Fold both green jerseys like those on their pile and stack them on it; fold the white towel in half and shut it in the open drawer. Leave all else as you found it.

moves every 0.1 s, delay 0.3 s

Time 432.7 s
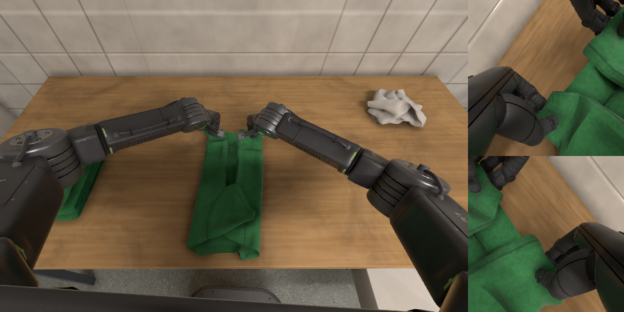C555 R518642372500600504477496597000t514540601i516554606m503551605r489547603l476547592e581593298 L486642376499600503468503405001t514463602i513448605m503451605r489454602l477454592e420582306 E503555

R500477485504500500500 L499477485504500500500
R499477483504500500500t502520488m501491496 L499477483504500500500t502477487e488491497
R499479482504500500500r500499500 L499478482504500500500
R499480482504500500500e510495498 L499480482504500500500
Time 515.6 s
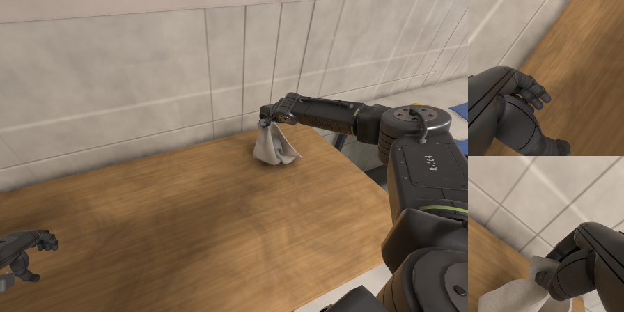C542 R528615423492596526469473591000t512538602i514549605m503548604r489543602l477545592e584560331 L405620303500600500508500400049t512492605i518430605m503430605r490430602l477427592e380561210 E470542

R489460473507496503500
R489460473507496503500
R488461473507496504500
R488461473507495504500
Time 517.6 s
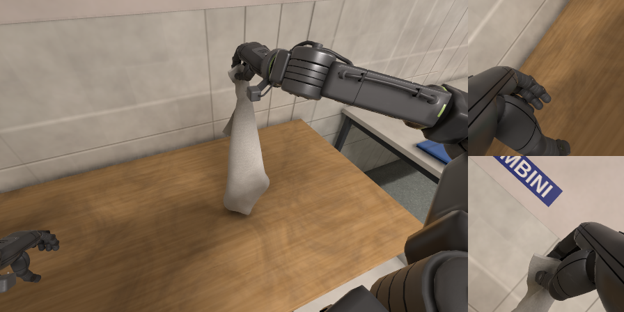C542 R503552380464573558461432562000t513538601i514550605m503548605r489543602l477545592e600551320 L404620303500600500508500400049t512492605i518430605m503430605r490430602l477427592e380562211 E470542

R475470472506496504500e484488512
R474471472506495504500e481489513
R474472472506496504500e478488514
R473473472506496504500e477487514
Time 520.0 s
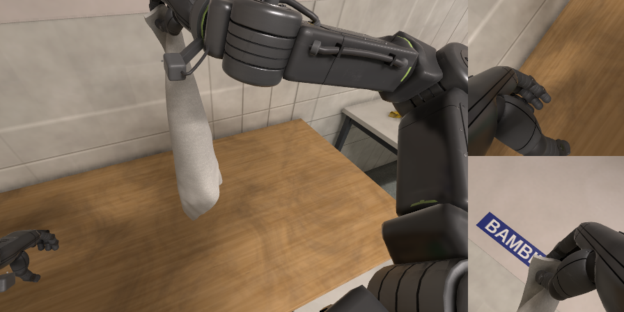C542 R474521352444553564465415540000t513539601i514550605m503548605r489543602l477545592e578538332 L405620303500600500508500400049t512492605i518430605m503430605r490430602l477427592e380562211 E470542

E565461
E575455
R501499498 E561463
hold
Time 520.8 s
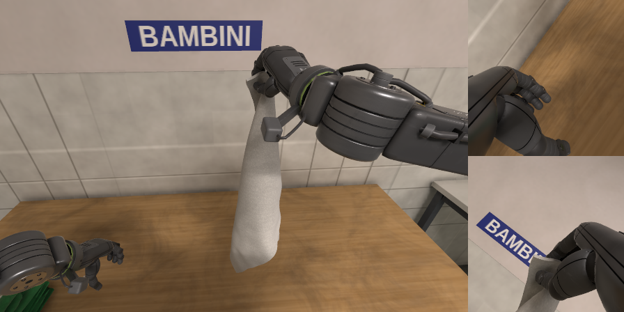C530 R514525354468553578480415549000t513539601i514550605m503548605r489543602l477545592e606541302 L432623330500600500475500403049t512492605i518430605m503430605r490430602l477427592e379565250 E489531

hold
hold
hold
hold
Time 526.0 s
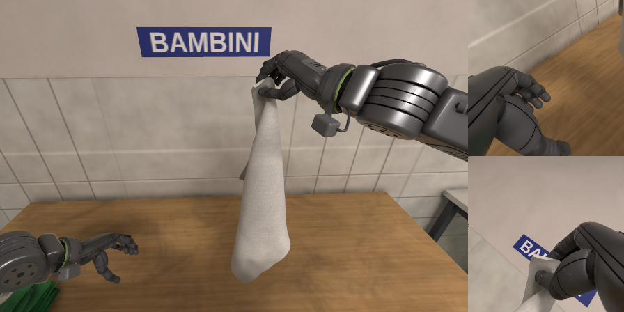C530 R514525355444558559460418542000t514539601i514550606m503548604r489543602l477545592e614545293 L442616333541591502480511403053t512493605i518428605m503428605r490428602l477425592e378566248 E490530

R499498501499488499500 L506491500500498488500
R499498501499488498500 L506491500500498488500l500499500
R500498502499488498500 L506491499500498488500
R499499502499487498500 L506491499500498488500i500499500m500499500
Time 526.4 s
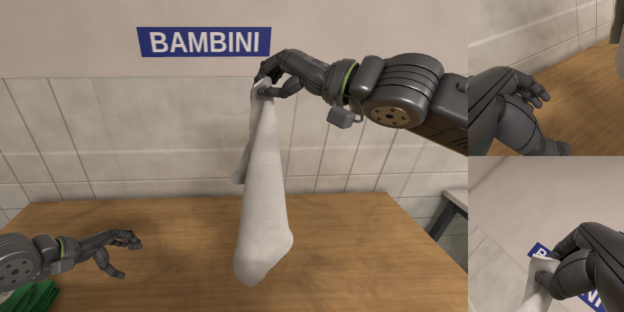C530 R514525355438560551454420538000t514539601i514550606m503548604r489543602l477545592e615543292 L444613334553585503484514402054t512494605i518427605m503427605r490427602l477425592e378567247 E490530

R499499501499487499500 L507491499499498488500
R499499501499487499500 L506491499499498488500t500501500r500499500
R499499500499487498500 L506491499499498488500
R499499500500487498500 L506491499499498488500
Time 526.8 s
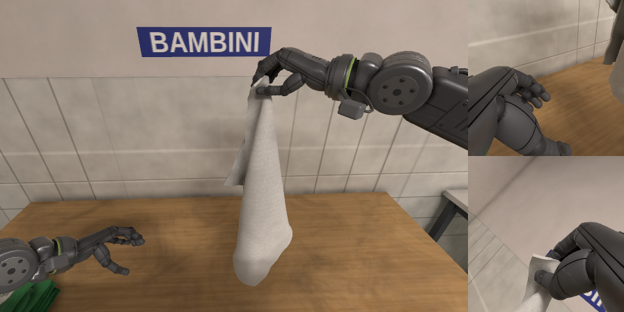C530 R514525356432562539446422531000t514539601i514550606m503547604r489543602l477545592e613545295 L447609334566575505489516402055t512494605i518427605m503427605r490426602l477425592e378568245 E490530

R499499500500487499500 L506490499498498488500
R499499501500487499500 L506490499498498488500i500499500m500499500l500499500
R499499501500487498500 L506491499498498488500
R499499501500487498500e486503514 L506491499498498487500t500501500
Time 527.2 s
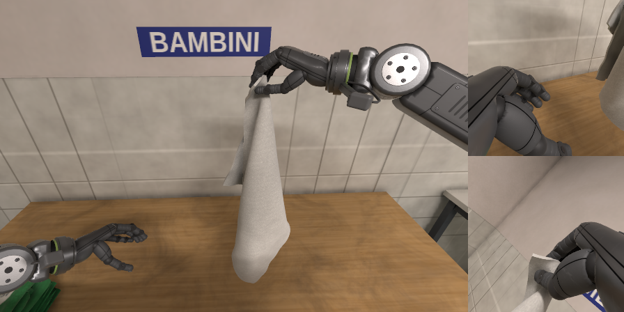C530 R513525357428564527440423523000t514539601i513550606m503547604r489543602l477545592e609549299 L449606334576565506494516401056t512495605i518427605m503426605r490426602l477425592e378570245 E490530

R498499501500487498500 L506491499497498487500l500499500
R498499501499487498500 L506490499497498488500r500499500
R499498501500487498500 L505490499497498488500
R499499501500487498500e478505518 L505490499497498488500t500501500i500499500m500499500l500499500
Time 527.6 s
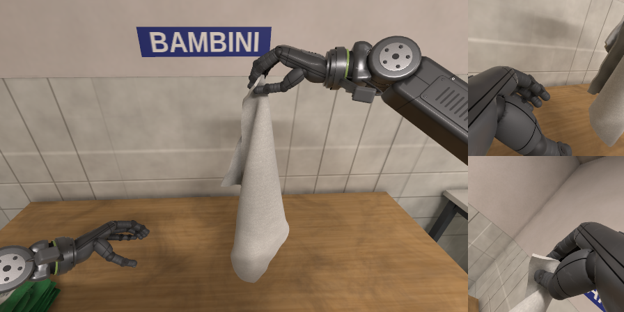C530 R512525357426566515436425513000t515539602i513550606m503547604r489543602l477545592e605550304 L451602334584553506498514401057t512495605i518426605m503426605r490426602l477424591e378573244 E490530

R499499501500486498500 L505491499496498488500
R498499502500486498500e473508518 L506491499496498488500
R498499502500486498500 L505490499496498488500
R498500501500487498500 L505490499496499488500r500499500
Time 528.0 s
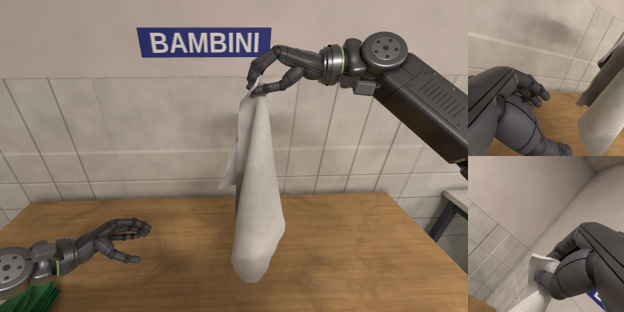C530 R512525358426567503433426503000t515539602i513550605m503547604r489543602l477545592e598552309 L453599334591541506502510401058t512496605i518425605m503425605r490425602l477424591e378576243 E490530

R498499501500487498500 L504491499496499488500
R499499500500488498500 L504492499496499489500
R499499500500491498500 L504493499497499492500
R500499499500493499500 L503494499498499494500
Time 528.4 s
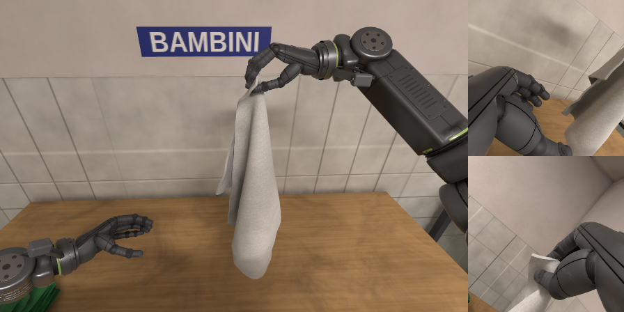C530 R511525358428569491431428491000t515539602i513550605m503547604r489543602l477545592e589552314 L455595334596528506505504400059t512496605i518425605m503425605r490424602l477423591e379579243 E490530

hold
hold
hold
hold
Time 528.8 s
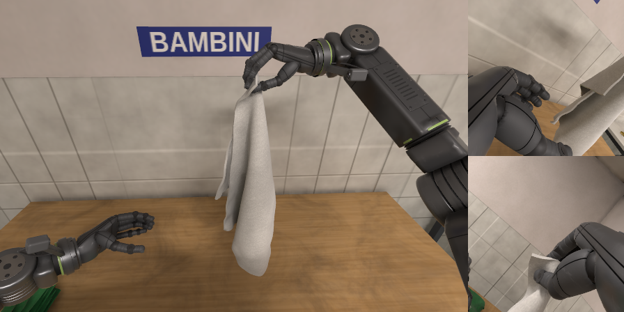C530 R511525358431570483432429484000t515539602i513550605m503547604r489543602l477545592e584550317 L456593335598518507507500400059t512496605i518425605m503425605r490424602l477423591e380580242 E490530

hold
hold
hold
hold
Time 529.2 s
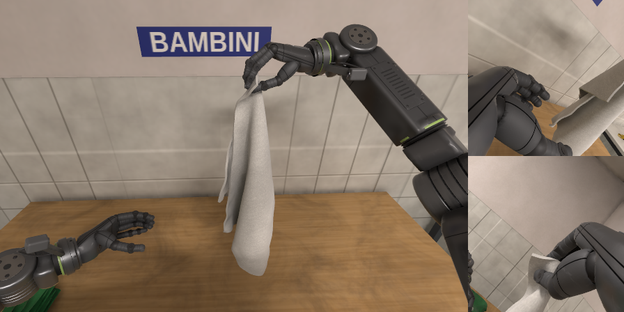C530 R511525358431570483432429483000t515539602i513550605m503547604r489543602l477545592e584550317 L456592335598518507507500400059t512496605i518425605m503425605r490424602l477423591e380581243 E490530

hold
hold
hold
hold
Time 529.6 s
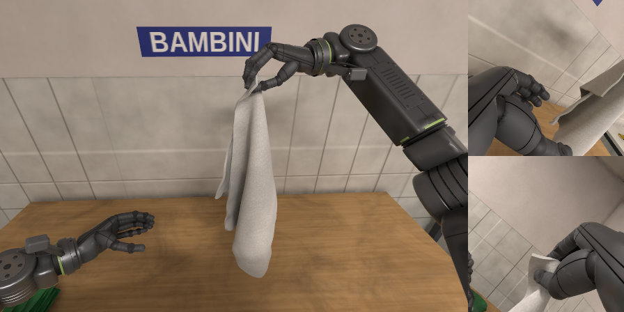C530 R511525358431570483432429483000t515539602i513550605m503547604r489543602l477545592e584550317 L456592335598518507507500400059t512496605i518425605m503425605r490424602l477423591e380581243 E490530

hold
hold
hold
hold
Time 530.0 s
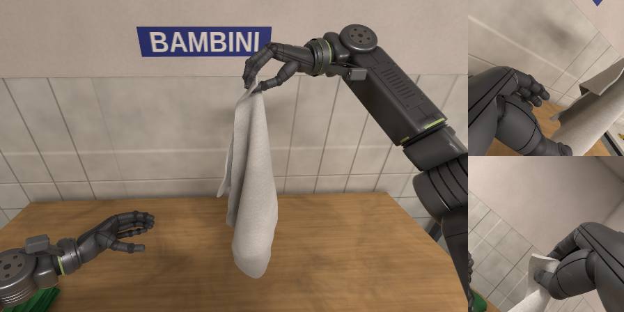C530 R511525358431570483432429483000t515539602i513550605m503547604r489543602l477545592e584550317 L456592335598518507507500400059t512496605i518425605m503425605r490424602l477423591e380581243 E490530

hold
hold
hold
hold
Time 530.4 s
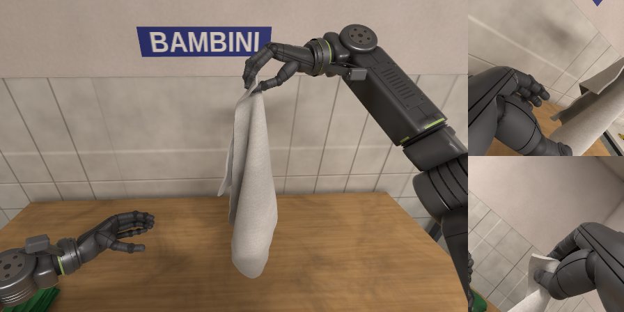C530 R511525358431570483432429483000t515539602i513550605m503547604r489543602l477545592e584550317 L456592335598518507507500400059t512496605i518425605m503425605r490424602l477423591e380581243 E490530

hold
hold
hold
hold
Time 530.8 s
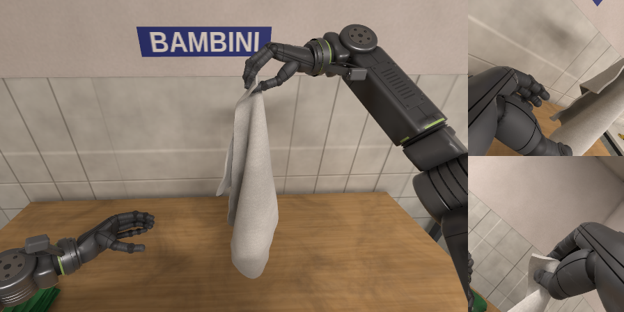C530 R511525358431570483432429483000t515539602i513550605m503547604r489543602l477545592e584550317 L456592335598518507507500400059t512496605i518425605m503425605r490424602l477423591e380581243 E490530

hold
hold
hold
hold
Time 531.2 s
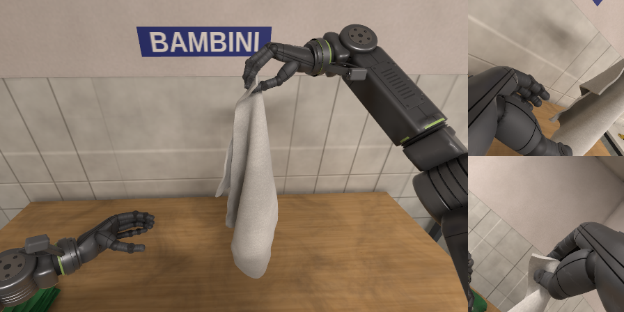C530 R511525358431570483432429483000t515539602i513550605m503547604r489543602l477545592e584550317 L456592335598518507507500400059t512496605i518425605m503425605r490424602l477423591e380581243 E490530

hold
hold
hold
hold
